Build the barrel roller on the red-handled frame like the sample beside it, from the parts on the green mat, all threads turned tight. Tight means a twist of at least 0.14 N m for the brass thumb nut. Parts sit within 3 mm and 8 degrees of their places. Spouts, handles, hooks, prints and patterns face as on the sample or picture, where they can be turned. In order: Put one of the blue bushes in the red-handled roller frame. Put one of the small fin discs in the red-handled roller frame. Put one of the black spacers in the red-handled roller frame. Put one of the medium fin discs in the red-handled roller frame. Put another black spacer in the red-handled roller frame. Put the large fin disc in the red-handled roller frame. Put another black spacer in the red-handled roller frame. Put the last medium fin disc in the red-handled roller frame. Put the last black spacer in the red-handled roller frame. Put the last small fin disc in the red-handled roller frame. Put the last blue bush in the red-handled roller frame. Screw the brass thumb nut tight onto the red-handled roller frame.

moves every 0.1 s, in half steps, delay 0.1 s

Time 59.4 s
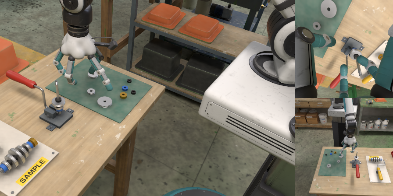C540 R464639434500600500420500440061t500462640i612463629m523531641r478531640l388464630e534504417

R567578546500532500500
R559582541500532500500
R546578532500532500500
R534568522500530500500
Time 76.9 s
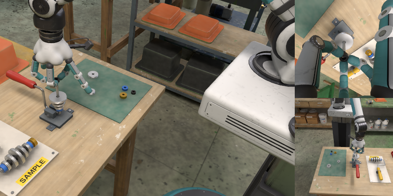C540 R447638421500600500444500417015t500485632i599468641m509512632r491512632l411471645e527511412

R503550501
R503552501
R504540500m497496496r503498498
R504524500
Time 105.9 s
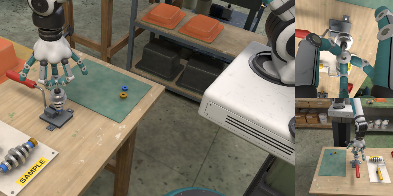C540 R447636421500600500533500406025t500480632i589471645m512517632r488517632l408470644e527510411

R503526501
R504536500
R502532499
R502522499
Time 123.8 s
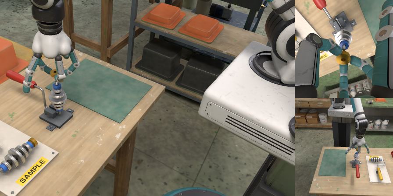C540 R447632421500600500592500462023t500480632i599467641m511515632r488516632l411471645e529508411

R503518501
R503512501
R503510501
R504510500
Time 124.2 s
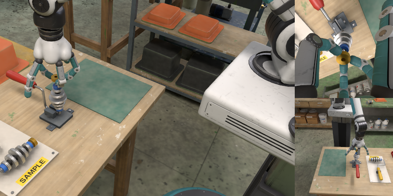C540 R447636422500600500592500462023t500480632i599467641m511515632r488516632l411471645e527510412

R502510499
R502506499
hold
hold
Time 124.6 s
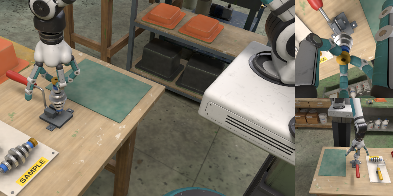C540 R447638421500600500592500462023t500480632i599467641m511515632r488516632l411471645e526511412

R504498500500526500500
R504498500500558500500
R503498501500582500500
R503498501500596500500
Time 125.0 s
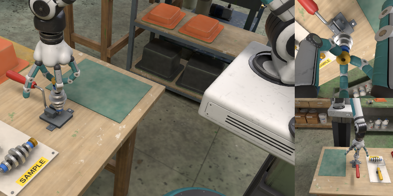C540 R447638421500600500583500444023t500480632i599467641m511515632r489516632l411471645e526511412

R503500501500604500500
R502500499500606500500
R502498499500606500500
R503498501500606500500
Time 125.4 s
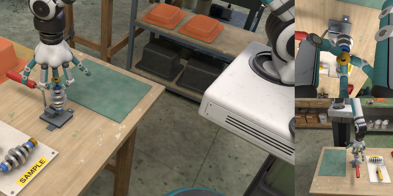C540 R447639421500600500523500403023t500480632i599467641m511515632r489516632l411471645e526512412

R503498501500606500500
R503498501500606500500
R503498501500606500500
R503498501500606500500
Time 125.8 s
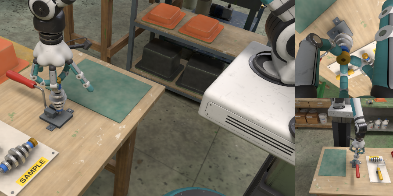C540 R447639421500600500447500415023t500480632i599467641m511515632r489516632l411471645e526512411

R503498501500606500500
R503498501500606500500
R503498501500606500500
R503498501500606500500
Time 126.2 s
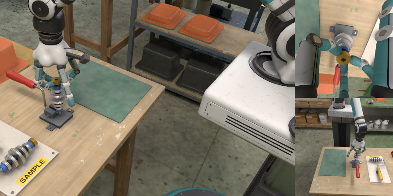C540 R447639421500600500403500477023t500480632i599467641m511515632r489516632l411471645e526512411

R503498501501606502500
R503498501501606502500
R503498501500604500500
R503500503500604500500
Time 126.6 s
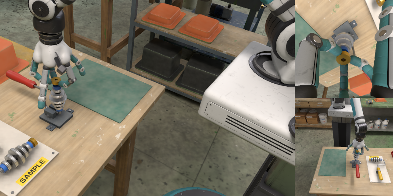C540 R447639421500600500415500553023t500480632i599467641m511515632r489516632l411471645e526512411

R503498503500606500500
R503498503500606500500
R503500503501606502500
R504498500501606502500
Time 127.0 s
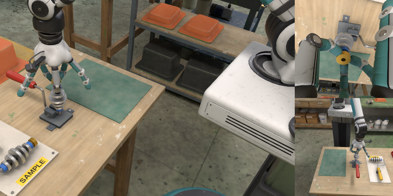C540 R447639421500600500477500597023t500480632i599467641m511515632r489516632l411471645e526512412

R504498500500606500500
R504498500498606501500
R504498500501606502500
R504498500500606500500
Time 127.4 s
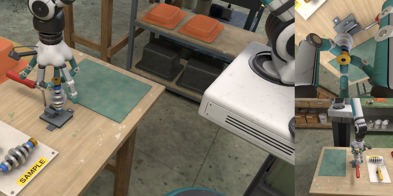C540 R447639422500600500553500585023t500480632i599467641m511515632r489516632l411471645e526512412

R504498500500604500500
R503500501500590500500
R504498500500570500500
R503498501500544500500
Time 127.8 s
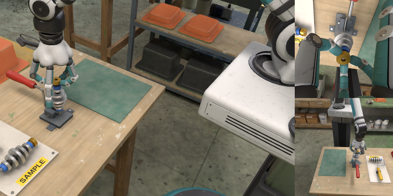C540 R447639422500600500596500527023t500480632i599467641m511515632r489516632l411471645e526512412

hold
Rt500505497m495497497r502494497
hold
Rr502495497
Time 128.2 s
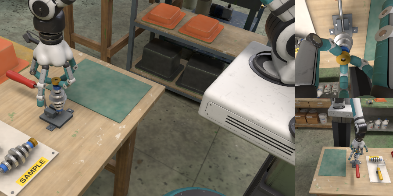C540 R447639422500600500600500508023t500480632i599467641m511515632r489516632l411471645e526512412

Rt500502499m498498499r502498499
Rt500499500m501500500r501500500
Rr500501500
R504500500501498502500t500499500m501501500
Rr500501500
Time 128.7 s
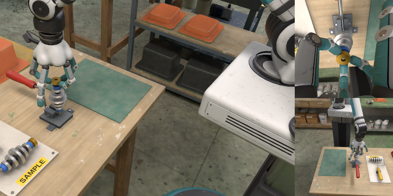C540 R447639422500600500600500508025t500479632i599467641m512516632r488516633l411471645e526512412

R503498501500498500500t500498500m501502500r499502500
Rt500497500m502503500r498503500
R503498501500498500500t500497500m502502500
R502496499500482500500i505498496m502502500l491497495
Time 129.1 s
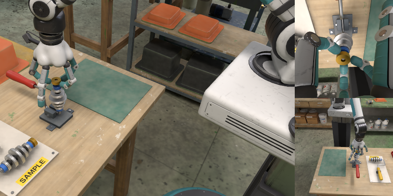C540 R447639422500600500600500510030t500476632i599467641m513518632r487519632l411471645e526512412

R502496499500460500500i509497493l484495491
R502496499500432500500i507498494m501501500
R503496501498410501500i505499496l488496492
R503496501498398501500i506499495l490497492
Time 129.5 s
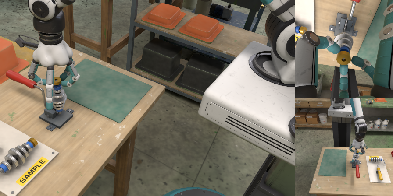C540 R447639421500600500589500546033t500475632i605466636m515520633r486520633l397466637e526512411

R503498501500396500500i507498494
R502498499500396500500
R502498499500396500500l498499498
R503498501500396500500
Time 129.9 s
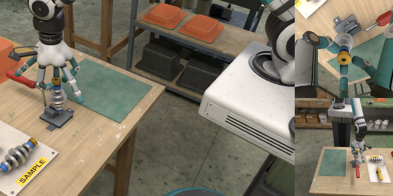C540 R447639421500600500532500595033t500475632i612464630m515520633r486520633l389464630e526512411

R504498500500396500500
R504498500500394500500l499500499
R503498501498394501500
R503498501498396501500
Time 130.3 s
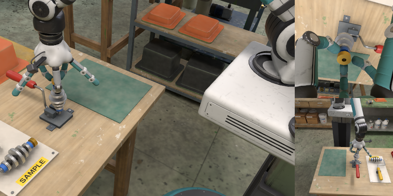C540 R447639421500600500456500590033t500475632i612464630m515520633r486520633l388464629e526512411

R503498501500396500500
R503496501500396500500
R503498501500396500500
R503498501500396500500
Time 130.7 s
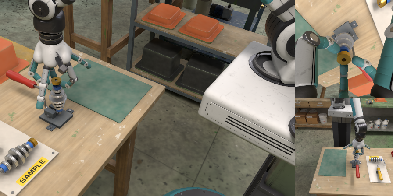C540 R447639421500600500406500533033t500475632i612464630m515520633r486520633l387464629e526512412

R503498501500394500500
R503496501500394500500
R504498500500396500500
R504498498500396500500
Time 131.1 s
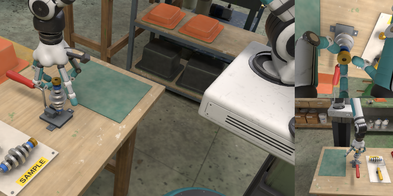C540 R447639422500600500410500457033t500475632i612464630m515520633r486520633l387464629e526512412

R502498499500396500500
R503498501500396500500
R503498501500396500500
R503496501500396500500
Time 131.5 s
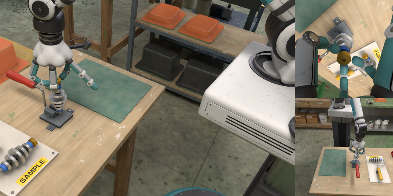C540 R447639421500600500466500406033t500475632i612464630m515520633r486520633l387464629e526512411

R503496501500396500500
R503498501498410501500
R503498501498432501500
R503498501500460500500
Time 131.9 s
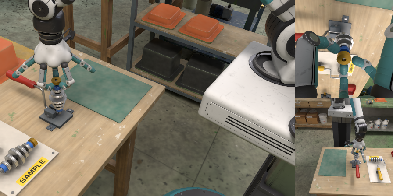C540 R447639421500600500534500406033t500475632i612464630m515520633r486520633l387464629e526512412

R504498500501484502500
hold
hold
Rm499500500
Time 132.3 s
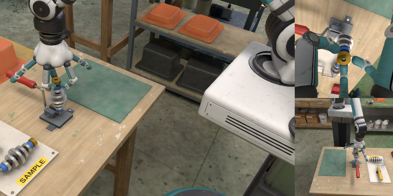C540 R447639421499600500546500411033t500475632i612464630m515520633r486520633l387464629e526512412

R503498501500502500500t500504500m497497500r502497500
Rm497496500r503496500
R503496501500502500500t500504500m497496500r503496500
Rt500504501m497496500r503496500
R503498501500506500500t500504501m500499500r500500499
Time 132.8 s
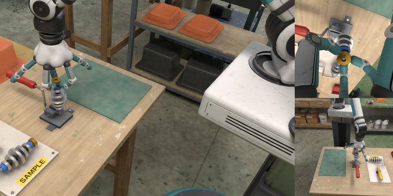C540 R447639421500600500545500410026t500479632i612464630m512517633r488517633l387464629e526512412

R503498501500526500500t500500499m499499499r501499499
R503498501500550500500t500502497i498501502m497497497r503496497l503501503
R502498499500574500500t500504496i495502505m495495496r504494496l506502505
R502498499500594500500t500506496i494502505m495494496r504493496
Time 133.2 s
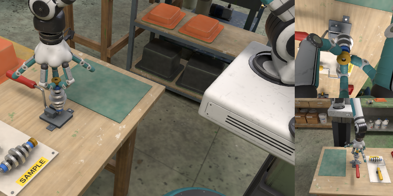C540 R447639421500600500527500404025t500480632i612464630m512516633r488517633l387464629e526512412

R503498501500604500500i494502505l506502505
R503498501500604500500i494502505l506502505
R503496501500604500500i494502505l506502505
R503496501501606502500i494502504l506502504
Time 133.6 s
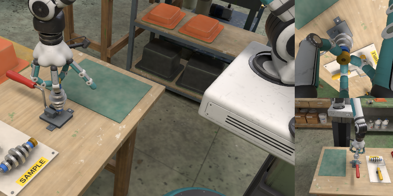C540 R447639421500600500456500410022t500480632i605466636m511515632r489516632l395466635e526512411

R503498503501606502500i496501503l506502504
R503498503500604500500l507502504
R503498503500604500500i497501502l507502504
R503498501500604500500i499500500r502494496l506502504
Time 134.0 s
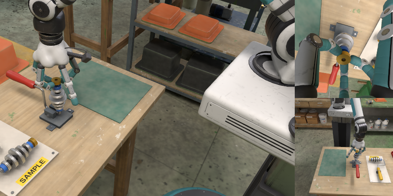C540 R447639421500600500405500467022t500480632i600468640m511515633r489516633l402468641e526512411

R504496500498606501500m495496496l506502503
R504498500498606501500i499500500l504501502
R505498502500604500500i496501502r503494496l502500500
R504498500500604500500i494502503l502500500
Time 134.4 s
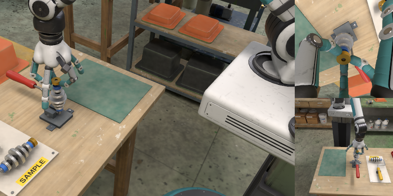C540 R447639421500600500410500544022t500480632i598468641m511515633r489516632l409471645e526512412

R504498500500604500500
R504496500500606500500i495502502
R504496500500606500500i496501502
R504498500500604500500
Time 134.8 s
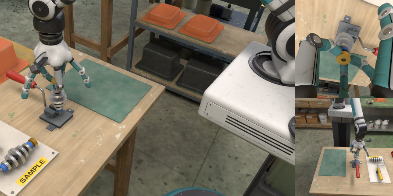C540 R447639421500600500466500594022t500480632i592470643m511515632r489516632l411471645e526512412

R504498500500604500500
R504496500500604500500
R504496500501606502500
R504498500501606502500
